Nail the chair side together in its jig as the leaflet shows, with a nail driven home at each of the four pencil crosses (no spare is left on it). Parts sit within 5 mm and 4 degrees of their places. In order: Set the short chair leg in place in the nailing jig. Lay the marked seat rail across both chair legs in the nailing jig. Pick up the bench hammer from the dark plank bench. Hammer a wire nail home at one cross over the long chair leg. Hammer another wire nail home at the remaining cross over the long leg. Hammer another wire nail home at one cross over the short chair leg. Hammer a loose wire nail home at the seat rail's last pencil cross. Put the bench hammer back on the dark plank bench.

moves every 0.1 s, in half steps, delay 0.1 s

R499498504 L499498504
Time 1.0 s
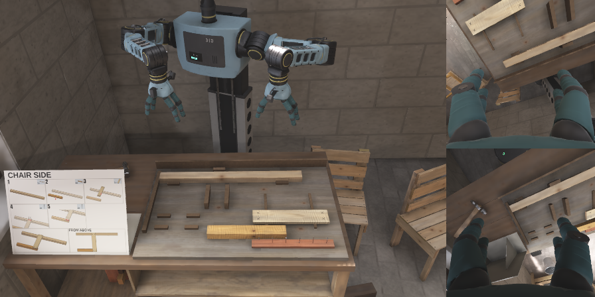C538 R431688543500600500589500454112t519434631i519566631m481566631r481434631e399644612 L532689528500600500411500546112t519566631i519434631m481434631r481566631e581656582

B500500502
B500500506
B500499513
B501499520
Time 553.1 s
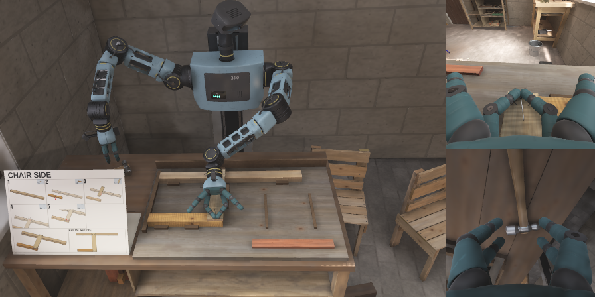C538 R365748561500600499470501595056t519464631i519536631m481536631r481464631e374663632 L473753475500540408400501501112t519591616i519409617m481493630r481506630e536701559

Lm500510496
Lm500511494
Lm500511494
L503500503m500504498
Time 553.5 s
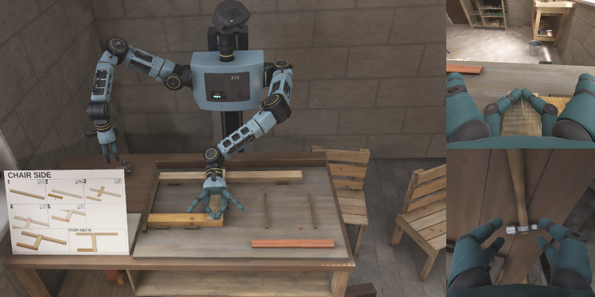C538 R365748561500600499470501595056t519464631i519536631m481536631r481464631e374663632 L473753475500540409400501500112t519591616i519409617m481495629r481507630e536701559

L502502504499498502500m500501500
L500502506500496500500m500500501
L501502508500494500500r500495498
L501502508r500492497
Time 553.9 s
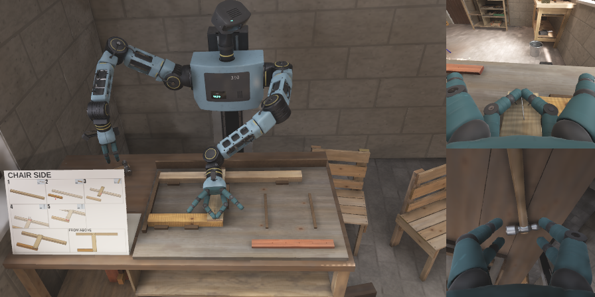C538 R365748561500600499470501595056t519464631i519536631m481536631r481464631e374663632 L473753476502540408400501499112t519591616i519409617m481494630r481508630e535701559

L501502508502500501500m500501499r500490495
L499502507502506501500r500489494
L498502506502512501500m500503498r500496498
L498502506500514500500m500506496r500501500
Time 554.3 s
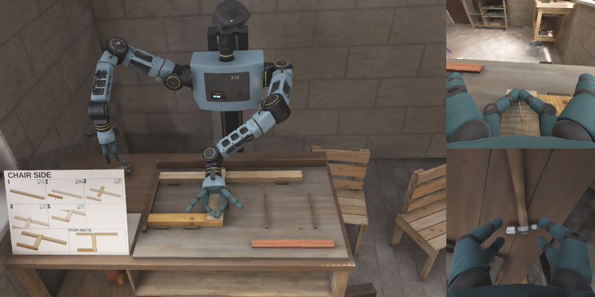C538 R365748561500600499470501595056t518464631i519536631m481536631r481464631e374663632 L473753477499540408400500501112t519591616i519409617m481492630r481502627e536700558

L498502506500514500500m500509495r500502501
L496502505500514500500m500511494r500502501
L496502505500516500500m500513494
L495500506500518500500m500511495
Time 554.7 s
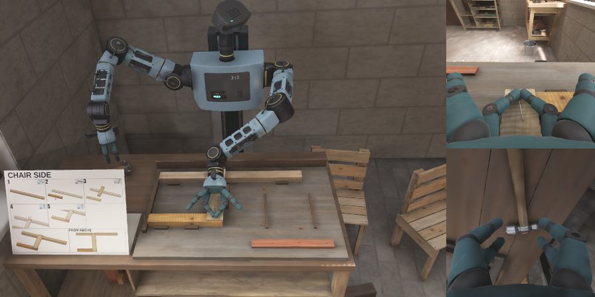C538 R365747561500600499470501595056t519464631i519536631m481536631r481464631e374663632 L472753477492540409400500508112t519591616i519409617m481494629r481506629e539700558

L496500505502518501500m500505499r500498500
L496500505502518501500m500502500r500496499
L496502505500518500500m500501500r500496499
L498502506500520500500r500495498
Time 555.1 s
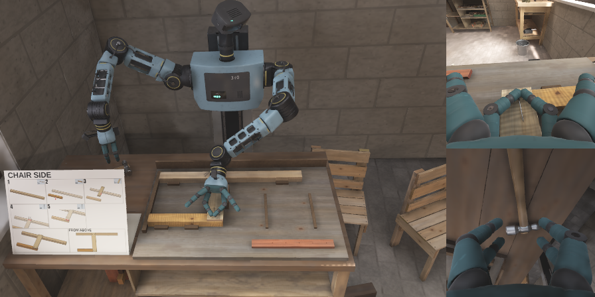C538 R365748561500600499470501595056t519464631i519536631m481536631r481464631e374663632 L470753478481540410402500520112t519591616i519409617m481493630r481506630e543698557

L498502506500520500500r500497499
L498502506500520500500m500506498r500498499
L496502507500520500500m500509496r500499499
L496502507502520501500m500512495
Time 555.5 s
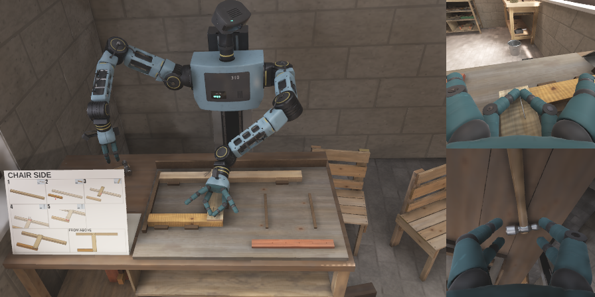C538 R365747561500600499470501595056t518464631i519536631m481536631r481464631e374663632 L469753479471540413405501532112t519591616i519409617m481493630r481506630e547697557

L496502507502520501500m500513494e514494499
L499500507500518500500m500507497r500498500e513488500
L498500506500516500500m500502499
L499500504501512498500m500500499e494480500
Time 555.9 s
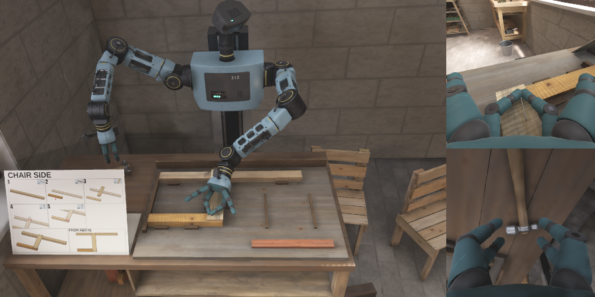C538 R365747561500600499470501595056t519464631i519536631m481536631r481464631e374663632 L469753480463540416409500541112t519591616i519409617m481496629r481507630e550696557

L500500503503508500500m500500499r500497499e500492500
L500500503503506500500m500502499r500496498e510506501
Lm500502499r500495497e514522499
L503500503500502500500r500494497
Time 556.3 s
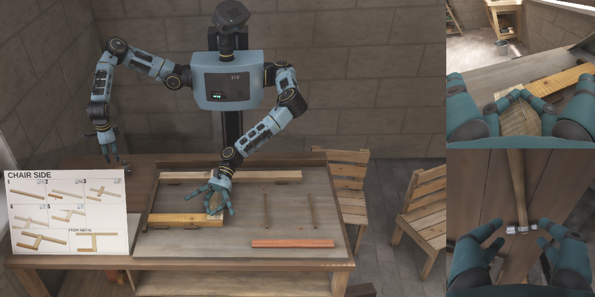C538 R364748561500600499470501595056t518464631i519536631m481536631r481464631e374663632 L468753480459541419411500546112t519591616i519409617m481493630r481506630e551695557

Lm500504499r500497498
Lm500507498r500499499
Lm500509498r500499500
Lm500511497
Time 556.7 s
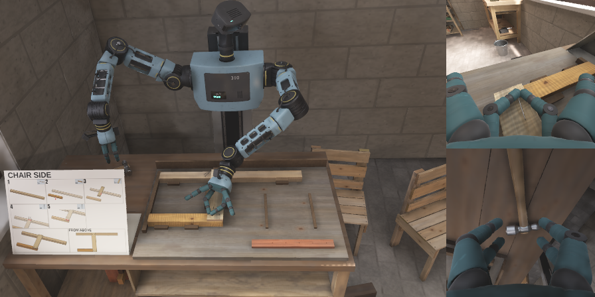C538 R365747561500600499470501595056t518464631i519536631m481536631r481464631e374663632 L468753480458541419411500546112t519591616i519409617m481494630r481507630e552697557

Lm500510496
L502500501m500504498
Lm500501499
Lm500500499
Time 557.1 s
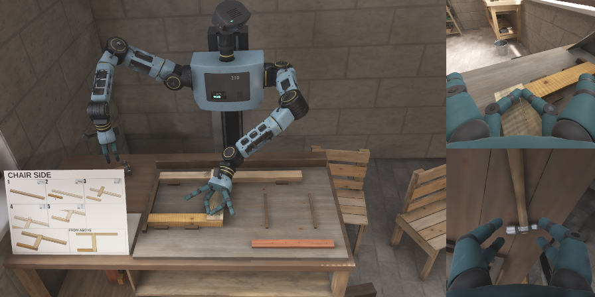C538 R365747561500600499470501595056t518464631i519536631m481536631r481464631e374663632 L468753480458541419411500546112t519591616i519409617m481495630r481508630e552697557

L503500505500496500500
L506500508500494500500
L507500511500490500500r500496498
L507500514500490500500r500494497
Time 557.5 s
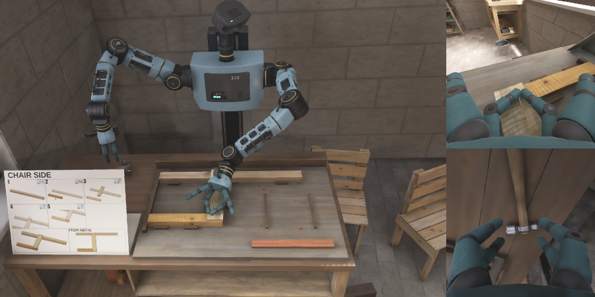C538 R365748561500600499470501595056t518464631i519536631m481536631r481464631e374663632 L468753481461541418410500543112t519591616i519409617m481493630r481507630e552696557

L507500514500488500500r500492496
L507498514500488500500m500503498r500495498
L507498514500488500500m500505497r500498499
L507498514500490500500m500506497
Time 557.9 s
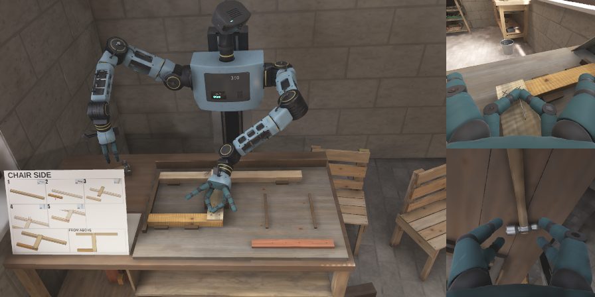C538 R365748561500600499470501595056t519464631i519536631m481536631r481464631e374663632 L469753483466541415407500538112t519591616i519409617m481494630r481504628e552696557

L505498512500490500500m500503499r500501500
L505498510500492500500m500502500
Lm500501500
hold
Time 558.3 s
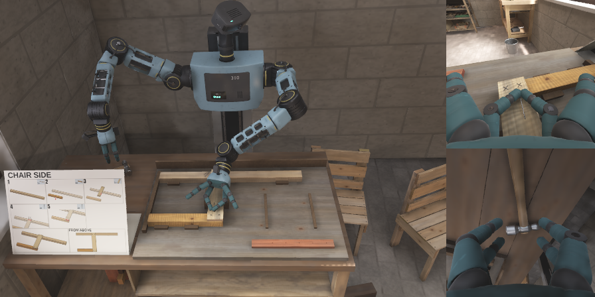C538 R365748561500600499470501595056t518464631i519536631m481536631r481464631e374663632 L470753485471541414405500532112t519591616i519409617m481493630r481507629e551696557

hold
hold
L502498504501500498500
L501500508503500500500
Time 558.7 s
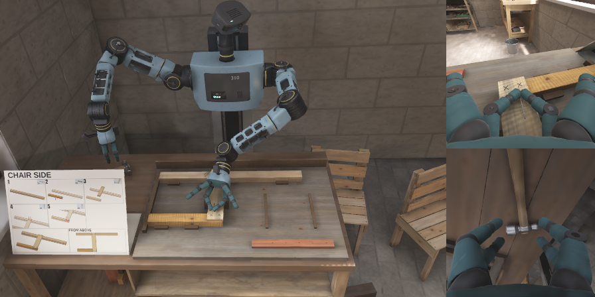C538 R365748561500600499470501595056t519464631i519536631m481536631r481464631e374663632 L470753485471541414405500532112t519591616i519409617m481493630r481507629e551696557

L501500511506500500500
L501498514507500498500
L501498514508500497500m500503499
L498500514508500497500m500503498r500499500
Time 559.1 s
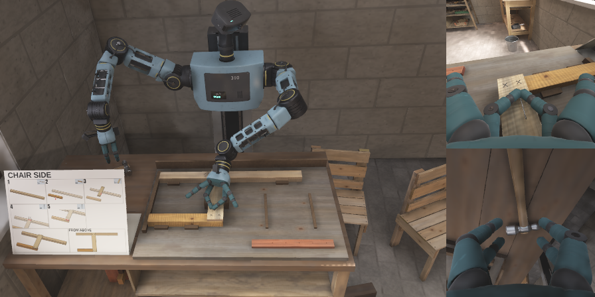C538 R365748561500600499470501595056t518464631i519536631m481536631r481464631e374663632 L470753487472545415405500532112t519591616i519409617m481495629r481505629e551695557

L498500514508500497500m500503498
L498500514508500499500
L500500513507500498500m500502499
L501500511507500498500m500501500r500498500
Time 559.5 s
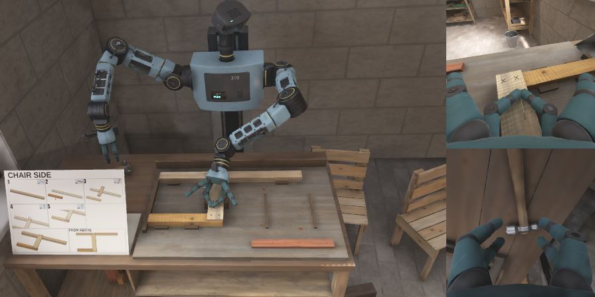C538 R365748561500600499470501595056t519464631i519536631m481536631r481464631e374663632 L469753488472549417405500532112t519591616i519409617m481495629r481506629e550694557

Lr500497499
Lr500496499
Lm500501500r500496499
Lm500502499r500495498
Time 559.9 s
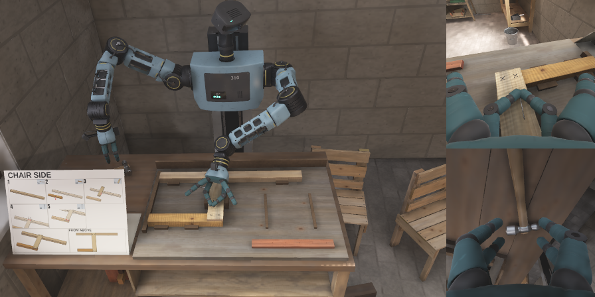C538 R365748561500600499470501595056t519464631i519536631m481536631r481464631e374663632 L469753489473551419405500532112t519591616i519409617m481494630r481505629e550693558

Lr500498499
Lm500502499r500499499
Lr500499499
Lr500499499
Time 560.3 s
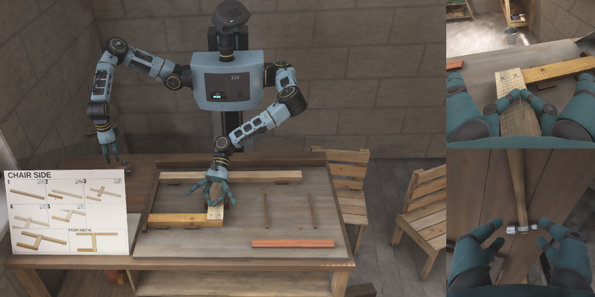C538 R365747561500600499470501595056t519464631i519536631m481536631r481464631e374663632 L469753490473551419405500532112t519591616i519409617m481493630r481506630e550693558

hold
hold
Lm500504499
Lm500505498
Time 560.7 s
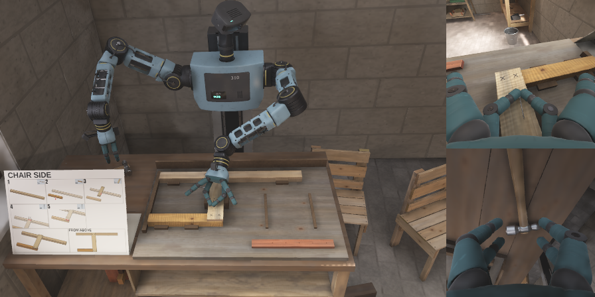C538 R365748561500600499470501595056t518464631i519536631m481536631r481464631e374663632 L469753490473551419405500532112t519591616i519409617m481493630r481506629e550693558

Lm500507498
L502500504500502500500m500508497
L501500508m500504498e497494500
L498500511500504500500m500502499
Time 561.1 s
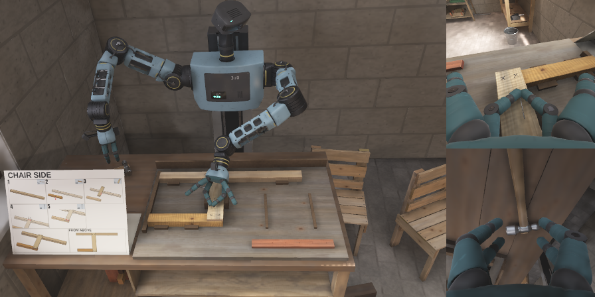C538 R365747561500600499470501595056t518464631i519536631m481536631r481464631e374663632 L469753490473551419405501532112t519591616i519409617m481495630r481507630e551693558

L498500514499504502500m500501499
L498500517499506502500
L498500517
L498500517500504500500m500503499
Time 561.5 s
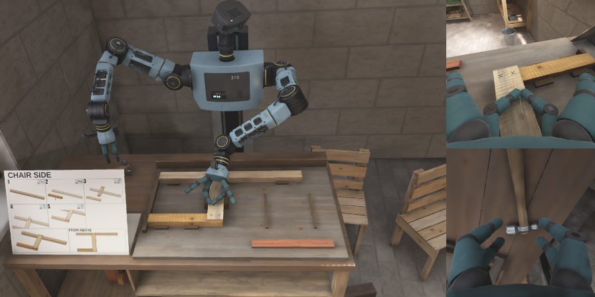C538 R365748561500600499470501595056t518464631i519536631m481536631r481464631e374663632 L469753492470551419406500535112t519591616i519409617m481493630r481507630e551692558

L500500516500504500500m500505498
L500500516502506501500m500507497
L500500513m500506497
Lm500503499
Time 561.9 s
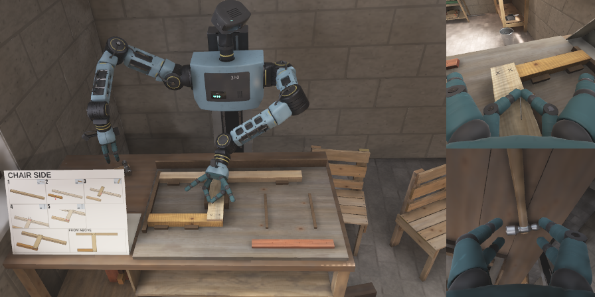C538 R365748561500600499470501595056t519464631i519536631m481536631r481464631e374663632 L468753495468551420407500538112t519591616i519409617m481494630r481507630e552691558

L500500506m500502499
Lm500501499
Lm500501499
Lm500503499
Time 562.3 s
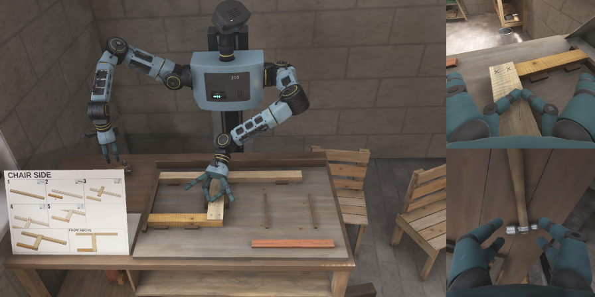C538 R365748561500600499470501595056t519464631i519536631m481536631r481464631e374663632 L468753495467551421408500538112t519591616i519409617m481493630r481507630e553691558

Lm500505498
Lm500507498
Lm500508497
Lm500505498
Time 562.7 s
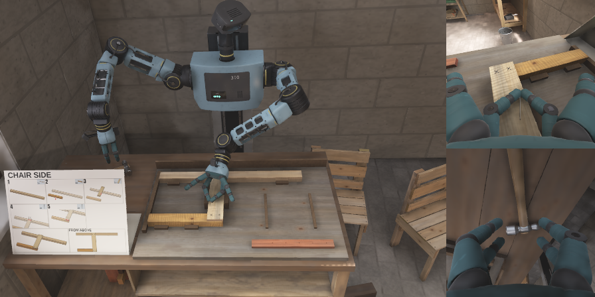C538 R365747561500600499470501595056t519464631i519536631m481536631r481464631e374663632 L468753495467551421408500538112t519591616i519409617m481495630r481507630e553691558

Lm500502499
Lm500501499
hold
L505500504
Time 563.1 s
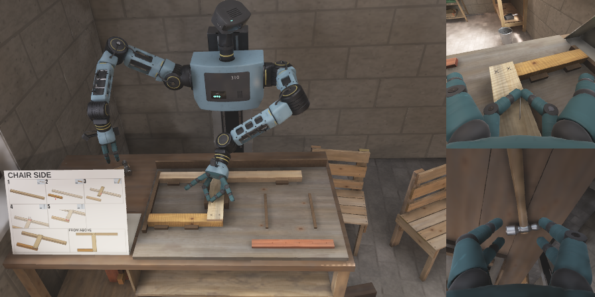C538 R365748561500600499470501595056t519464631i519536631m481536631r481464631e374663632 L468753495467551421408500538112t519591616i519409617m481494629r481507630e553691558

L506500505498498499500m500502499
L509500508498496499500m500504499
L512500510500496500500m500503499r500495499
L514500512500496500500m500502499r500492497
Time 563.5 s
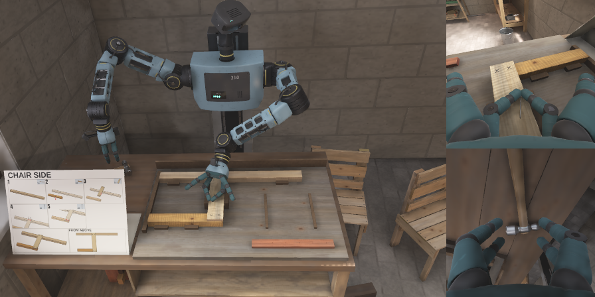C538 R364748561500600499470501595056t519464631i519536631m481536631r481464631e374663632 L469753496469551420407500537112t519591616i519409617m481496629r481506630e553691558

L511500512500496500500r500491497
L511500512500494500500r500491496
L511500512m500501500r500496498
L511500512500496500500r500500499
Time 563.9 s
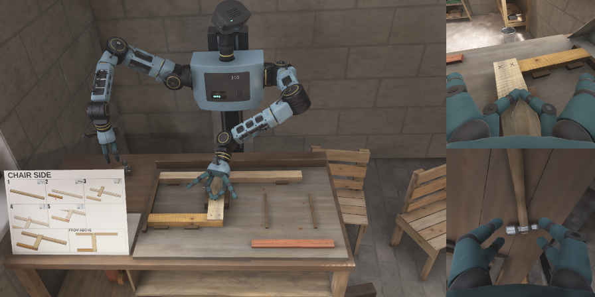C538 R365748561500600499470501595056t518464631i519536631m481536631r481464631e374663632 L470753498471551419406500534112t519591616i519409617m481493630r481504629e554691558

L509500511500496500500m500503499r500501500
Lm500506498
Lm500508497
Lm500509496
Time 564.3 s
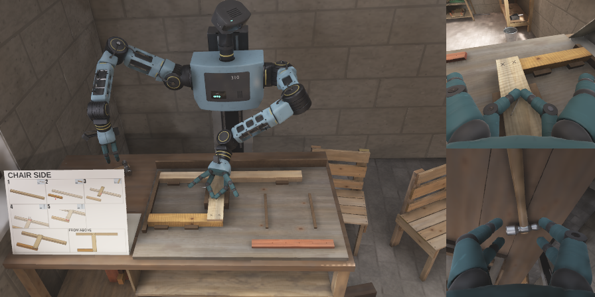C538 R365748561500600499470501595056t518464631i519536631m481536631r481464631e374663632 L471753499472551419405500533112t519591616i519409617m481494630r481507630e555691558

Lm500506497r500497499
Lm500501499r500496498
Lm500499500r500497499
hold
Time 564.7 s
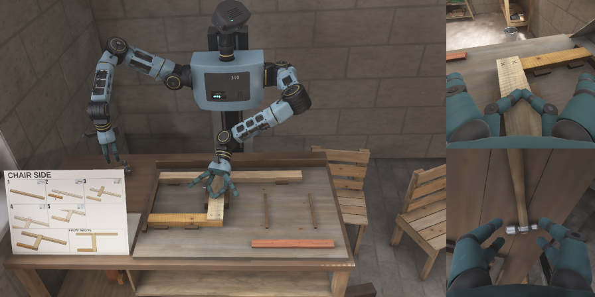C538 R365747561500600499470501595056t518464631i519536631m481536631r481464631e374663632 L472753500472551419405500532112t519591616i519409617m481495629r481507630e555691558

hold
Lr500495498
Lr500493497
Lr500492496
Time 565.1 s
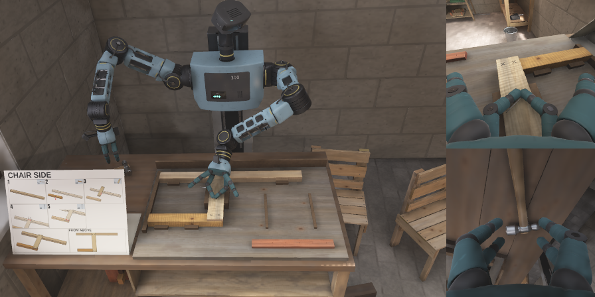C538 R365748561500600499470501595056t518464631i519536631m481536631r481464631e374663632 L471753500472551419405500532112t519591616i519409617m481493630r481506630e554691558

Lr500496498
Lr500498499
L503498500
L501496498503502500500m500505498r500499499
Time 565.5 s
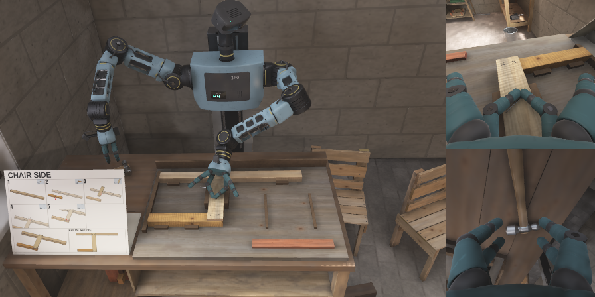C538 R365748561500600499470501595056t519464631i519536631m481536631r481464631e374663632 L471753500472551419405500532112t519591616i519409617m481493630r481506630e554691558

L498494499504504498500
L494490500507510498500m500503499
L493486502508516497500
L495488503508522497500m500501499r500497499
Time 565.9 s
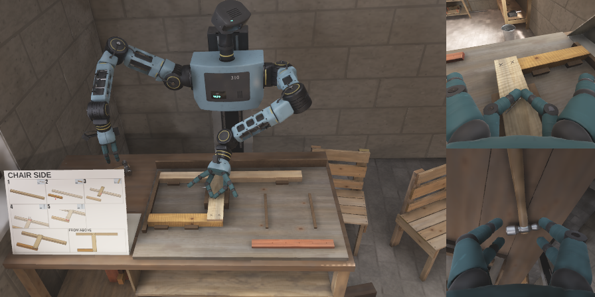C538 R365748561500600499470501595056t519464631i519536631m481536631r481464631e374663632 L471752499470554421407500536112t519591616i519409617m481494629r481507630e555690558

L499492504505528497500
L502496504503534500500
L503498503502536501500e529486506
L503498503500538500500m500502500
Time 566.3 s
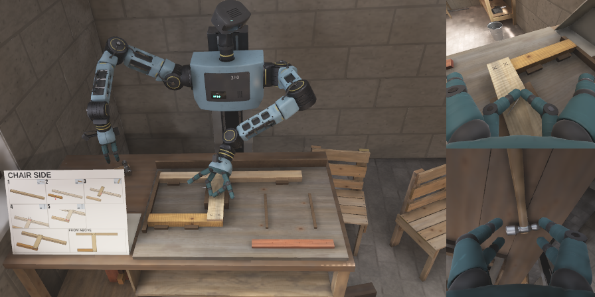C538 R365748561500600499470501595056t519464631i519536631m481536631r481464631e374663632 L470751500457557430415500552112t519591616i519409617m481493629r481507630e559687559

L502498501500538500500
L503500500500538500500e525500505
L502500501500538500500e520502504
L504500501500538500500e510494503
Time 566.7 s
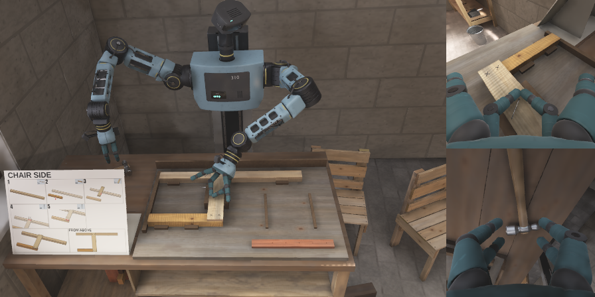C538 R365748561500600499470501595056t519464631i519536631m481536631r481464631e374663632 L469751500442557442429500570112t519591616i519409617m481493630r481507630e563685560

L503498503500538500500m500502499
L502496501500536503500
L502498501499534504500
L503500503495530512500
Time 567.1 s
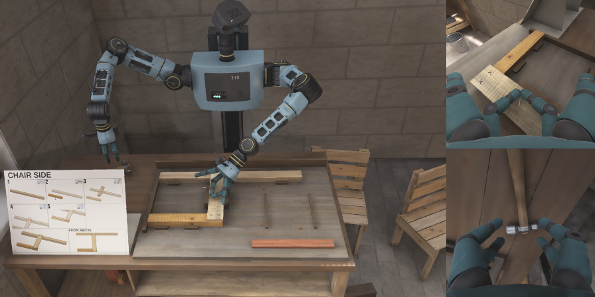C538 R365747561500600499470501595056t518464631i519536631m481536631r481464631e374663632 L469751500430557456447500585112t519591616i519409617m481493630r481507630e564682561

L506500505490522521500
L509502505488516526500
L510504503487510528500
L510506501489506522500
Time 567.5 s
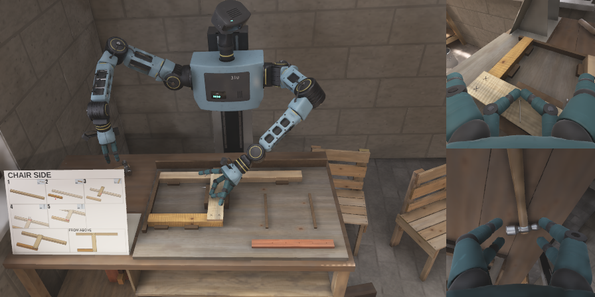C538 R365747561500600499470501595056t519464631i519536631m481536631r481464631e374663632 L469751501419546464459499591112t519591616i519409617m481493630r481507630e567687561

L507506501
L504506501496502507500
L502506501
L502506501
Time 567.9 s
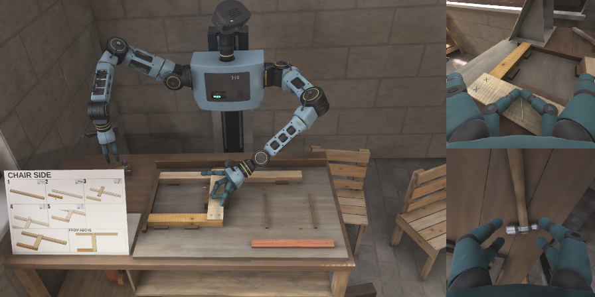C538 R364748561500600499470501595056t518464631i519536631m481536631r481464631e374663632 L470752501414537464461500592112t519591616i519409617m481493630r481507630e573698561

L502502501500500500500
hold
hold
L502500504
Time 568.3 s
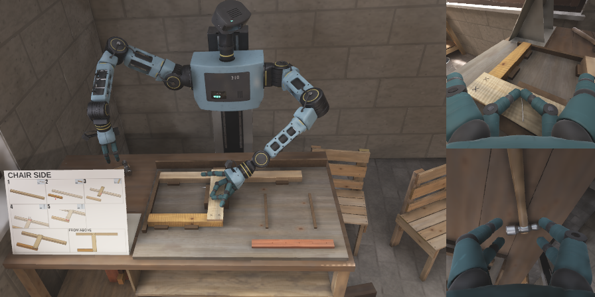C538 R365748561500600499470501595056t519464631i519536631m481536631r481464631e374663632 L470753501414537464461500592112t519591616i519409617m481493630r481507630e573698561

L502500507500504500500
L503500508500510500500
L502498510500514500500m500503499
L504498511500518500500m500505498
L505500512500520500500m500504498
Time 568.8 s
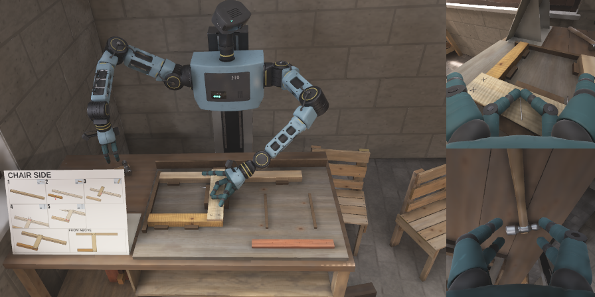C538 R365747561500600499470501595056t519464631i519536631m481536631r481464631e374663632 L470753502413537468466500594112t519591616i519409617m481493630r481507630e572696561

L505500512500520500500m500503499
L505500512500520500500m500502499
L504500514500520500500
L505500512500518500500
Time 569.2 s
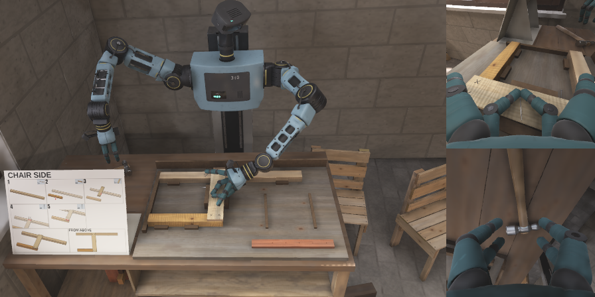C538 R365748561500600499470501595056t518464631i519536631m481536631r481464631e374663632 L470753504410537479477500597112t519591616i519409617m481494630r481507630e568692560

L504500511500516500500m500504498
L503500508m500503499
Lm500504498
Lm500503499
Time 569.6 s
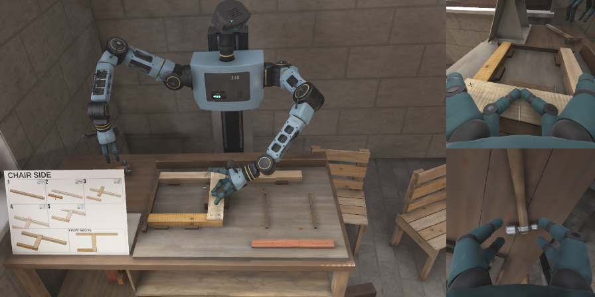C538 R365748561500600499470501595056t518464631i519536631m481536631r481464631e374663632 L471753506408537488487500599112t519591616i519409617m481493630r481507630e566691560

Lm500502499
hold
hold
L506500502500506500500
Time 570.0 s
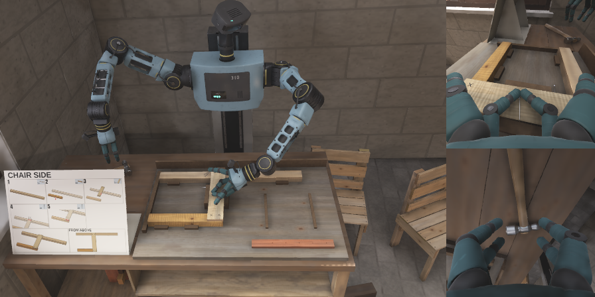C538 R365748561500600499470501595056t518464631i519536631m481536631r481464631e374663632 L471753506408537488487500599112t519591616i519409617m481493630r481507630e566691560

L509500505500510500500
L512498508500514500500m500505498
L512498508500516500500m500507498r500497499
L513498506500516500500m500508497r500497499
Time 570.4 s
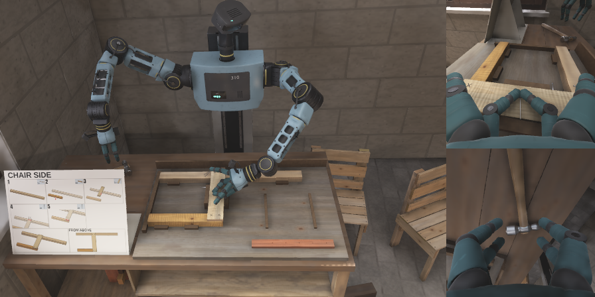C538 R365748561500600499470501595056t519464631i519536631m481536631r481464631e374663632 L472753507407537493492500600112t519591616i519409617m481494629r481506629e565691559

L513498506500514500500m500503499r500498499
Lm500501499r500498499
Lm500499500
Lr500498499
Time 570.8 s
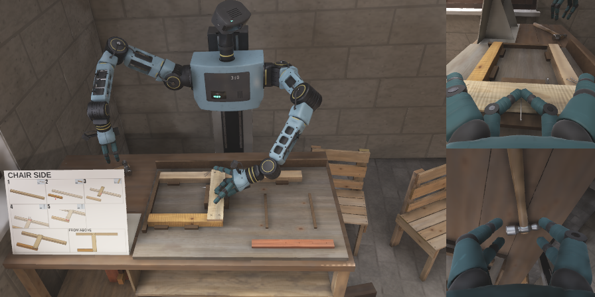C538 R365748561500600499470501595056t519464631i519536631m481536631r481464631e374663632 L473753508407537501501500600112t519591616i519409617m481496629r481507630e564691559

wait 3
L504500501
hold
L506498502
L506498502
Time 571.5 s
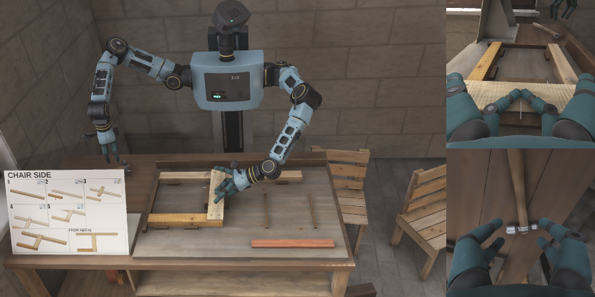C538 R365748561500600499470501595056t519464631i519536631m481536631r481464631e374663632 L474753508407537501501500600112t519591616i519409617m481494630r481507630e564691559

L507498501
L506500502
hold
L503498503
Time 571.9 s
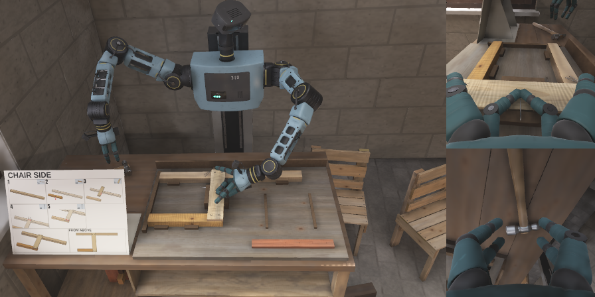C538 R365748561500600499470501595056t518464631i519536631m481536631r481464631e374663632 L474753508407537501501500600112t519591616i519409617m481494629r481506629e564691559

L502496501m500502499
L499494502m500502500
L499490502m500502500
L503488503m500502499
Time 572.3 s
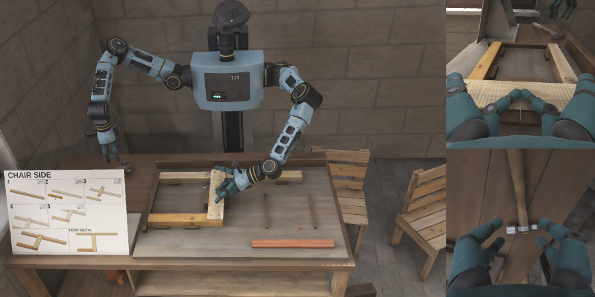C538 R365748561500600499470501595056t519464631i519536631m481536631r481464631e374663632 L474752508407537501501500600112t519591616i519409617m481493630r481507630e564691559

L511488502500502503500m500502499
L521492503499502507500
L533498502499500510500
L538502501499500510500
